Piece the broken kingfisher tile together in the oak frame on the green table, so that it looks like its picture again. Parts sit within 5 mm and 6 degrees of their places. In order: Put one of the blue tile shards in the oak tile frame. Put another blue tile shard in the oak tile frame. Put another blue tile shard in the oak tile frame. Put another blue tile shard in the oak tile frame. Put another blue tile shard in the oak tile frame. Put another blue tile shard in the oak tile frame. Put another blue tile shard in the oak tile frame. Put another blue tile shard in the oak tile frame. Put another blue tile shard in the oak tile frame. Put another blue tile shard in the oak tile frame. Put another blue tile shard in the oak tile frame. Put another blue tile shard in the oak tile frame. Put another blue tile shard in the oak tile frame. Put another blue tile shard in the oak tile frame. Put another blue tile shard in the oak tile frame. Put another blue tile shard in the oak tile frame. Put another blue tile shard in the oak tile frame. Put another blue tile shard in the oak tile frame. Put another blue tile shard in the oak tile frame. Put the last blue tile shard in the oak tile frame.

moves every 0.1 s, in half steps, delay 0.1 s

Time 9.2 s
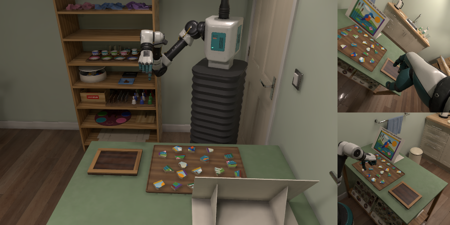C529 R474631585501600492504492400035t515512624i515582625m506544574r490540567l479539559e482643664

R541588468501478501500
R542590466503476500500
R542592466503476500500
R541592465501476501500
R541594468503478503500
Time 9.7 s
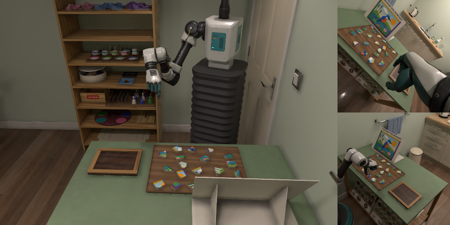C529 R485657576502600495527494404036t515512624i515582625m506544574r490540567l479539559e507658655

R541594468503476503500
R542596466501476501500
R542598466501476501500
R542600466501476501500
R542600466501476501500
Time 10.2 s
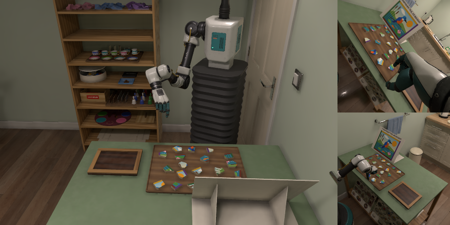C529 R494680568502600497544496410036t515512624i515582625m506544574r490540567l479539559e520662651

R538598467501478501500
R538592470500480503500
R532580476500482503500
R525562482500486503500
R516542488500492500500
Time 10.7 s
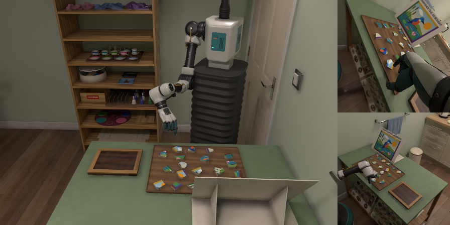C529 R502703561501600499559498420036t515512624i515582625m506544574r490540567l479539559e528661645

R510522493500496500500
hold
R503498500499500501500
hold
hold
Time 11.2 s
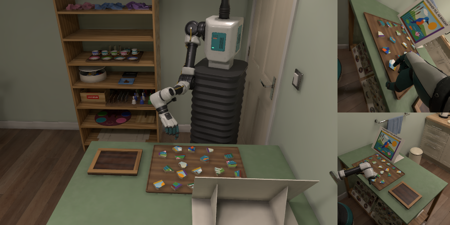C529 R503708560501600499562498421036t515512624i515582625m506544574r490540567l479539559e529660643

B500499502
B500498509
B501495520
B502492531
B503489540
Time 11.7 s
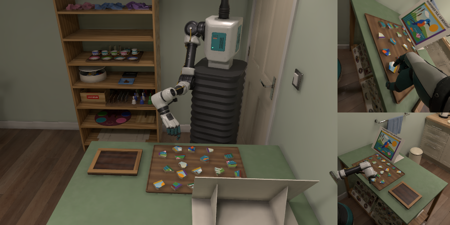C529 R506708557501600499564498424036t515512624i515582625m506544574r490540567l479539559e528660642

B503487549
B503484558
R503496500 B504482566
B505481571
B505480578
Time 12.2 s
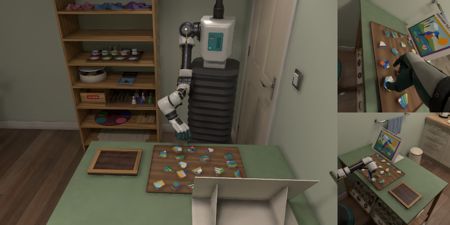C529 R522708544501600499580498440036t515512624i515582625m506544574r490540567l479539559e525660631

B505479580
B505478584
B506478583
B506478583
B505479581
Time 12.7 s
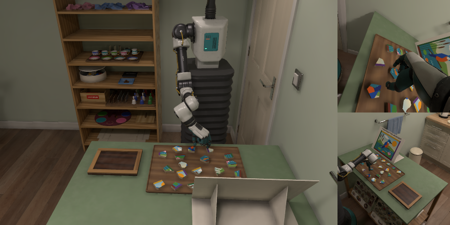C529 R548708533502600499594498467036t515512624i515582625m506544574r490540567l479539559e525660617

B505480577
B505481572
B504482567
B503485560
B503487551
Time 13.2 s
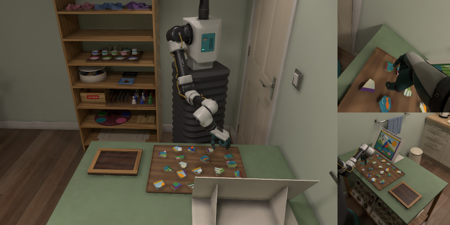C529 R571708530502600500600498492036t515512624i515582625m506544574r490540567l479539559e528660606

B503489542
B502491532
B501494521
B500497510
hold
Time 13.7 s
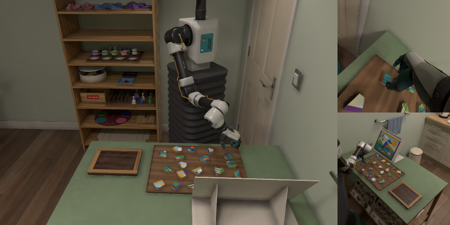C529 R581708530502600500600498502036t515512624i515582625m506544574r490540567l479539559e530660601

hold
hold
hold
R499504499
R497510497
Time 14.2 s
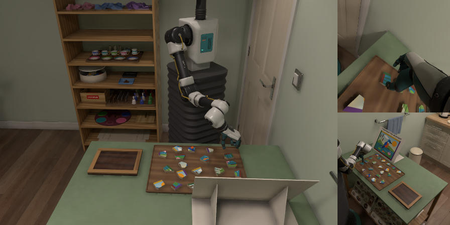C529 R581708531502600500600498502036t515512624i515582625m506544574r490540567l479539559e530660601

R497514497
R497510497
hold
R500500500
hold
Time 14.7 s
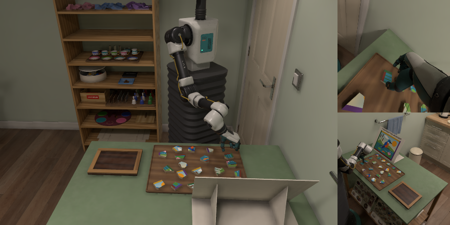C529 R580711530502600500600498502036t515512624i515582625m506544574r490540567l479539559e529660600

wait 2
R500496503
hold
R497502500
R494508497
R494518497
R497528500
R501530501
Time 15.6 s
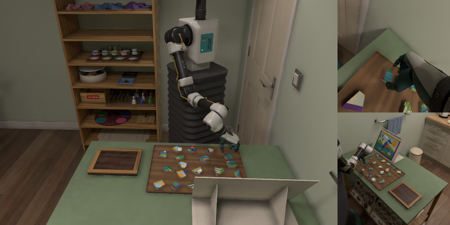C529 R579714529502600500600498502036t515512624i515582625m506544574r490540567l479539559e528660599

R503524503
R503514503
R501508504
hold
R500500503
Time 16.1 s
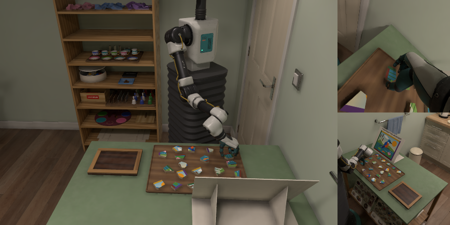C529 R579719529502600500600498502036t515512624i515582625m506544574r490540567l479539559e528660599

hold
Rt500505500i500495500
hold
Rt500505500i500495500
Rt500504500i500496500
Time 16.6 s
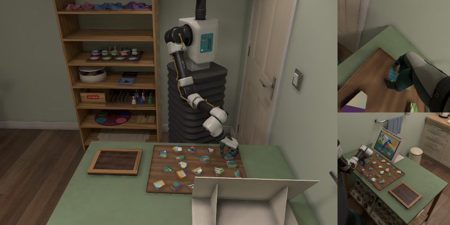C529 R579719529502600500600498502029t515516624i515577625m506544574r490540567l479539559e528660599

Rt500504500i500496500
hold
Rt500501500i500499500r500500499
Rt500505500i500496500m500500498r500500497l500500498
Rt500505499m500500497
Rt500506499i500494499r500500497l500500497
Rt500506499i500494499m500500497r500500497
Rm500500497r500500497l500500498
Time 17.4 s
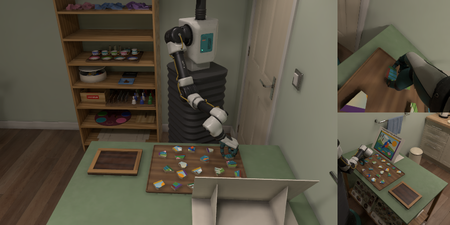C529 R579719529502600500600498502026t515519624i515575625m506544571r490540564l479539557e528660599

Rm500500497l500501498
Rm500500497r500501498
hold
R503494503
Rr500501499l500500499
R501494504
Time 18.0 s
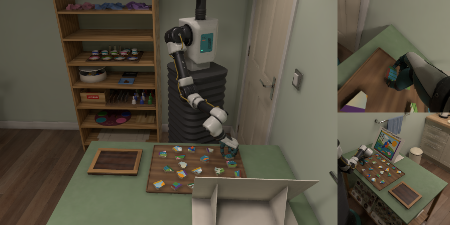C529 R579719529502600500600498502026t515519624i515575625m506544567r490541560l478540554e528660599

hold
hold
hold
R501484501
R501470501
R501458501
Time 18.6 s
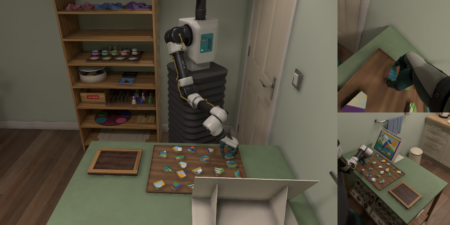C529 R579716529502600500600498502026t515519624i515575625m506544567r490541559l478540554e528660599

R497454503
R479460503
R455470504500502500500
R422478504500504500500
R399482503
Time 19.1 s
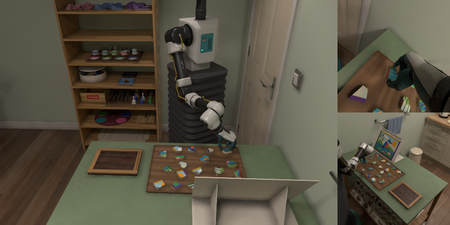C529 R571708529502600500600498500026t515519624i515575625m506544567r490541559l478540554e521662601

R389484504500504500500
R388486506
R388488506501504501500
R388488506501504501500
R389490504500504500500
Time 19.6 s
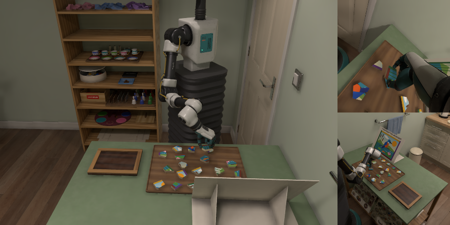C529 R543706531501600500600499497026t515519624i515575625m506544567r490541559l478540554e492662603

R388492503500504500500
R388494503500504500500
R387496504500504500500
R389498504500504500500
R388498503500504500500t499506499
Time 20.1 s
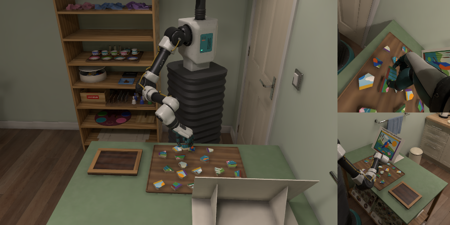C529 R515705532502600499600498494026t515519624i515575625m506544567r490541559l478540554e460647604

R389500504501504499500
R388502503500504500500
R388504503500504500500
R388504503500504500500
R389504504
